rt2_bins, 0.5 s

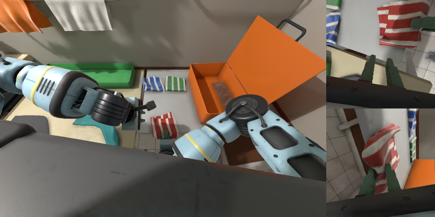R 358 28 791, 84 14 -52, 51 10 85, 21. L 389 139 889, 41 -12 -90, -91 -16 -39, 23. Base. Head 9 57. Camera 178 11 1308, 53 9 -84, 16 -99 0

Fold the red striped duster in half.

0 128 128 130 128 128 128 223 128 128 128 128 128 128 201 128 128 128 128 128
